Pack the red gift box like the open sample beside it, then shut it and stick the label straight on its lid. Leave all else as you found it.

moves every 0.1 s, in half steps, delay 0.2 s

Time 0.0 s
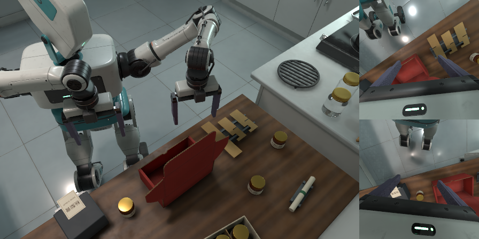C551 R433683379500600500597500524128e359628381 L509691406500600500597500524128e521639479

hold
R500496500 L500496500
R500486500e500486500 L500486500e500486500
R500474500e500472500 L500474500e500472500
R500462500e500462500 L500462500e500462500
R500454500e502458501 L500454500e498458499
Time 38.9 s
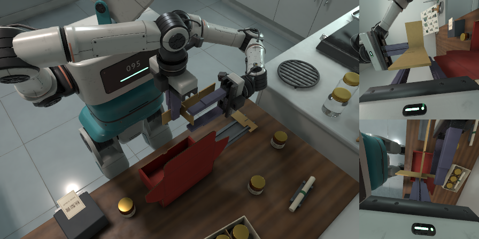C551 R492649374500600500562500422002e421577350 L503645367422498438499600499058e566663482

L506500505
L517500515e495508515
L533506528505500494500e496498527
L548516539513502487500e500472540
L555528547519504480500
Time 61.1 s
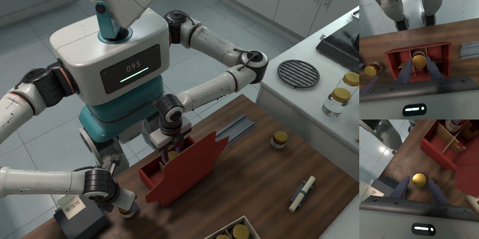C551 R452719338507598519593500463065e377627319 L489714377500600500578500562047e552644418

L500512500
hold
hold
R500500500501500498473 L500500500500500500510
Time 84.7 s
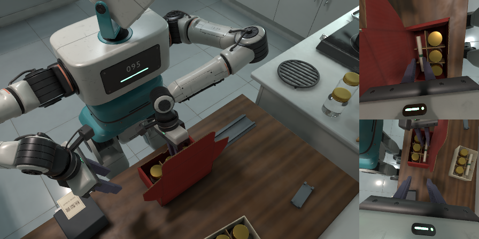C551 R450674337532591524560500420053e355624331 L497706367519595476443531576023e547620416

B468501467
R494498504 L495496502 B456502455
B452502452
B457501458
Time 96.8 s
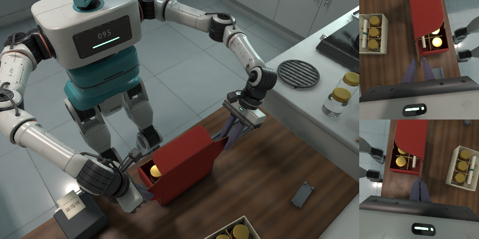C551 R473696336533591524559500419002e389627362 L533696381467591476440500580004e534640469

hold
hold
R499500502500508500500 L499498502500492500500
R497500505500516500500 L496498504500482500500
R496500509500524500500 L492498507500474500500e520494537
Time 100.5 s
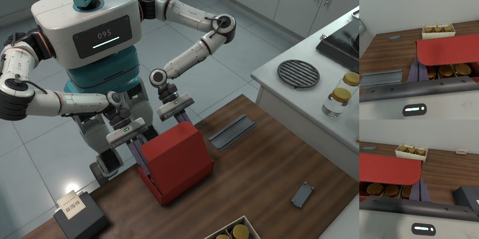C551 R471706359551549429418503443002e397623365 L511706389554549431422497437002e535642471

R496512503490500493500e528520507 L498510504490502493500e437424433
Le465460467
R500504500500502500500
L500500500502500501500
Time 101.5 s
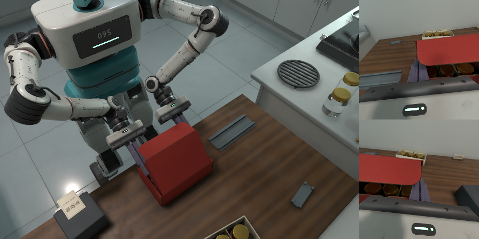C551 R471707360553542426418503443002e402627366 L511707389556542428422497438002e524627457

hold
hold
L496498507
L488490519
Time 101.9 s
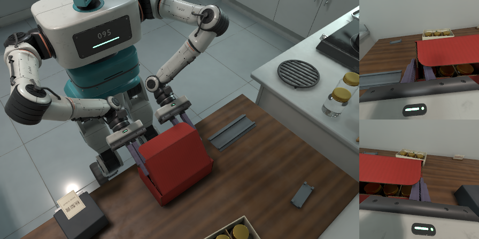C551 R471707360553541426418503443002e402627366 L511707389555542428422497438024e524626457

L482482536
L485476553
L505480554504502502495
L536492536509504509500e532454561
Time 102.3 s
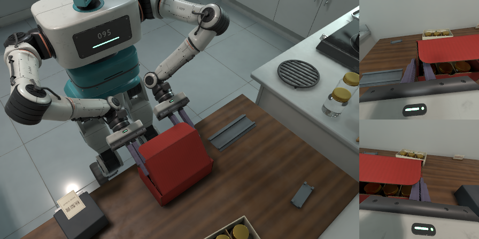C551 R471707360553541426418503443002e402627366 L508705395555543428422497438024e525625459

L559502511516508517490e545444598
L567502491521512521500e555458628
L566494479523514525496e547476630
L560482469522514527500e526482605
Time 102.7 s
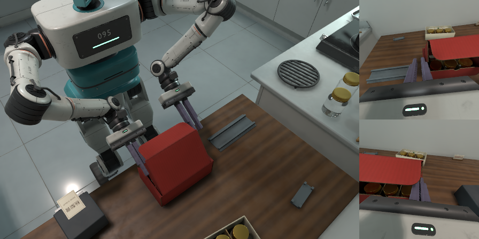C551 R471707360553541426418503443002e402627366 L517703401548553430419495441014e534616478

L544472461521514526500e507474566
L523466453519516525500e494472526
L503460448519516525490e489474499
L482458446519516525500e490486479
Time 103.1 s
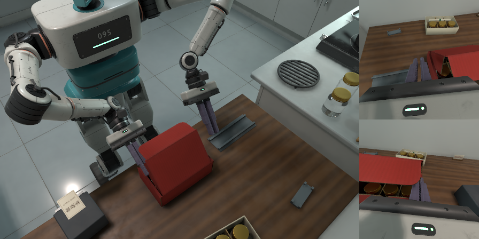C551 R471707360553541426418503443002e402627366 L529699394529571436415489448010e537610494

L462462450518516527500e494502468
L446472455518516527500
L435480459518516527500
L429486463517516529500
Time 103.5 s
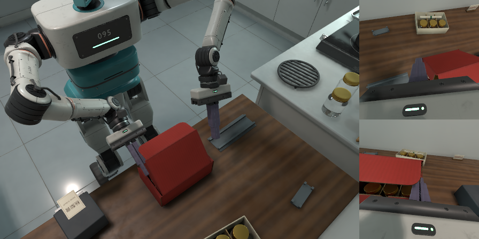C551 R471707360553541426418503443002e402627366 L524690383507583445413478456000e535609488

L427494468517516529500
L425500472515516528500
L430508479513516527500
L445514489509512522500
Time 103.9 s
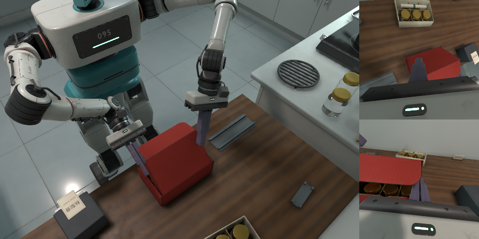C551 R471707360553541426418503443002e402627366 L509687375483589457414465462000e533615475

L463516497506508514500
L479514505504504506500
L490510506
hold
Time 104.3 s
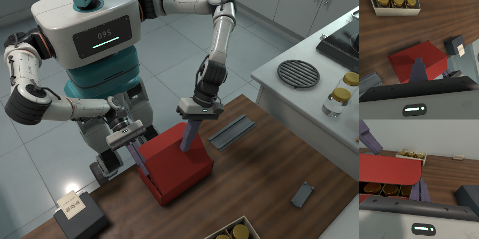C551 R471707360553541426418503443002e402627366 L498690373468588465417456467000e532620470

hold
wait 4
L503502499
hold
hold
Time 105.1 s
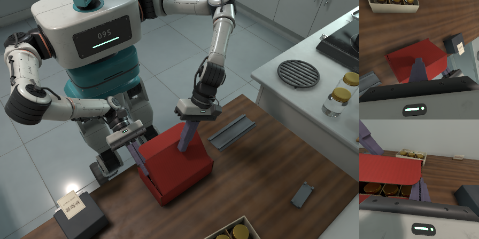C551 R471707360553541426418503443002e402627366 L497691373468588465417456467000e532621470

hold
R500502500502500501522
hold
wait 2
R501500498
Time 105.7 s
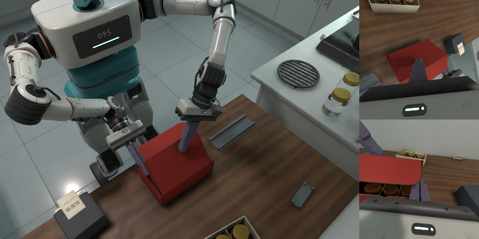C551 R471708360553542426418503443016e402627366 L498691373468588465417456467000e532621470

hold
R496496503
R488490516
R473482527
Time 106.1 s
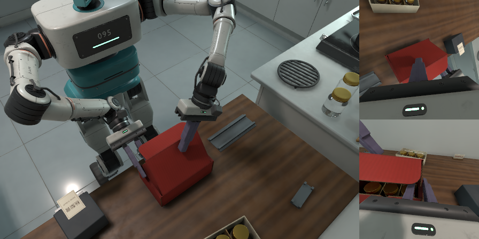C551 R471707360553542426418503443024e402627366 L498691373468588465417456467000e532621470

R454476531e487484496
R446474524503502504496e481476497 L498502504
R454478508506508510500 L494508508
R469478500512512517491 L489516513
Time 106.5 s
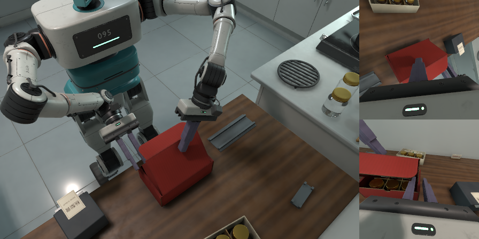C551 R462703366552543427418503443024e399624366 L497691373468588464417456467000e532621470

R479476501516516521500 L488522516
R487472507518518522493 L488522514
R491472513520518523500 L492518512
R493474519522518522497e496460513 L496514507
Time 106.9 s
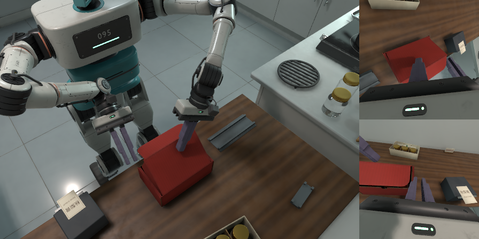C551 R457697366537558427412496452011e395616366 L495694376468588465417456467000e533621472

R496476525526518520500e498466513 L497508505
R503480530527516518494e502478510
R510488534530514515500e504492504
R516496535533514510500e504504500
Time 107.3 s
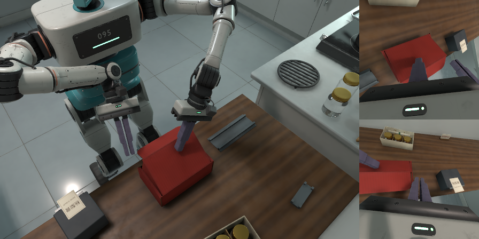C551 R456692372518575436408490463000e394609369 L495696377468588464417456467000e534622473

R522502533533512505500e505508498
R526504533534510503500
R527504531535510502500
R529504528536508500500
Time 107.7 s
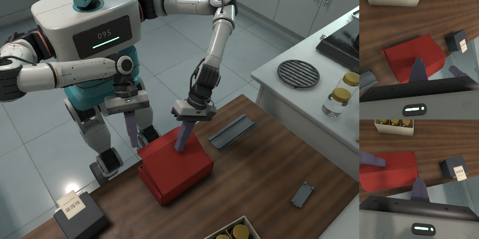C551 R461691379508589455405494469000e395610369 L495696377468588464417456467000e534622473

R528506525535508497500
R529506523535508497500
R528504520534508495500
R527504518531506495500
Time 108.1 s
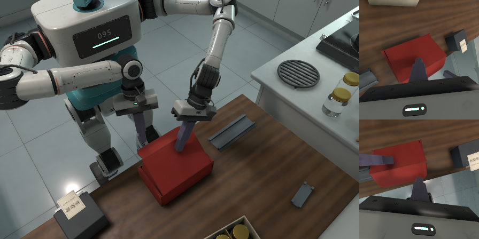C551 R467692385507598480403502475000e395616366 L495696377468588465417456467000e534622473

R519506512526506497500
R513504506517504497500
R505502503
hold
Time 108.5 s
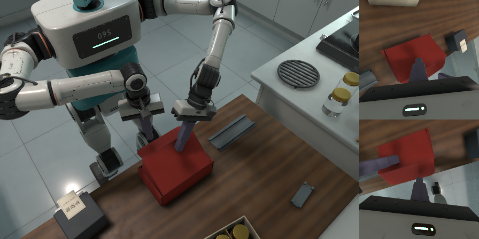C551 R471693388509600499402508480000e394621364 L495696377468588465417456467000e534622473

R499500502500500500500
hold
R500504500
R501514498
R501524498
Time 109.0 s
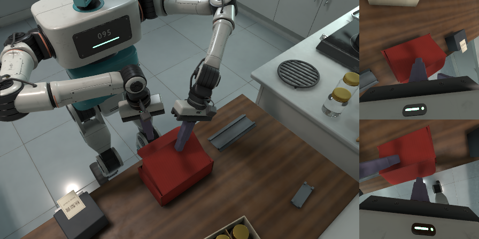C551 R471694388509600500402509480000e394621364 L495696377468588465417456467000e534622473

R502534496
R504538493
R505534489
R510526485
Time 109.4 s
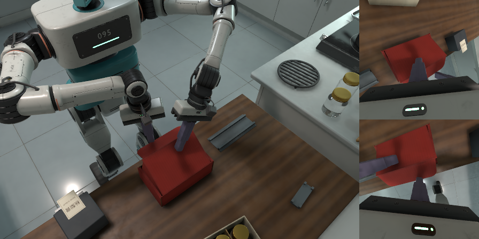C551 R472699387509600500402509480000e395625364 L495696377468588465417456467000e534622473

R511522483
R513520482
R514516480 L501500498
R512514481 L500502500
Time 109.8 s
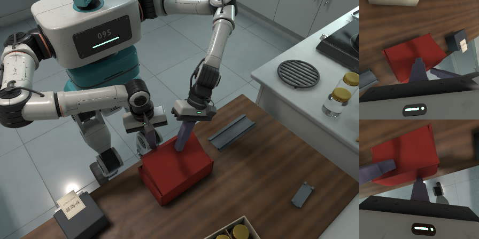C551 R474705384509600500402509480000e396628364 L495696377468588465417456466000e534622473

R507516490 L497506501
R501518498 L496510503
R500518500 L496512504
R500516500 L497512505
